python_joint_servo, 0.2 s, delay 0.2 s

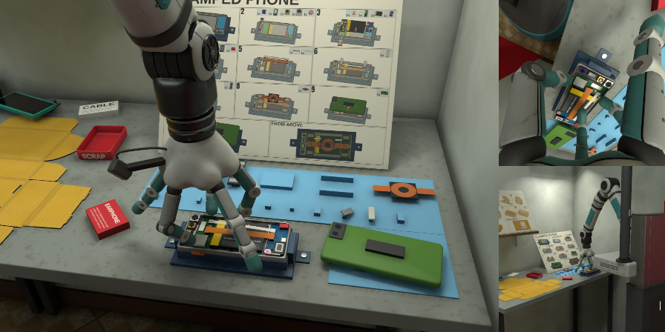R joints -1 28 122 -6 33 20, 490 -9 49, -4 -6 -100, 97 -23 -2, 58, tips 0 -37 140, 109 -35 133, 22 31 141, -21 29 138, -113 -36 129. Torso joints 689. Base. Camera 81 -281 485, 74 37 -57, 42 -91 -4
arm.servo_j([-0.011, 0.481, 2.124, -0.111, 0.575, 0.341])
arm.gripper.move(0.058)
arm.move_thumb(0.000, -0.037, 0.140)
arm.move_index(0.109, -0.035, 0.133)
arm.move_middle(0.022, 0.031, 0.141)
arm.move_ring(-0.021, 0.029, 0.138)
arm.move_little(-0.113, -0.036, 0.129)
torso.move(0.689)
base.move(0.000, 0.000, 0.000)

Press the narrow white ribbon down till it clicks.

arm.servo_j([-0.019, 0.507, 2.119, -0.112, 0.558, 0.404])
arm.gripper.move(0.051)
arm.move_thumb(0.000, -0.037, 0.138)
arm.move_index(0.113, -0.037, 0.129)
arm.move_middle(0.021, 0.029, 0.138)
arm.move_ring(-0.022, 0.029, 0.138)
arm.move_little(-0.113, -0.036, 0.128)
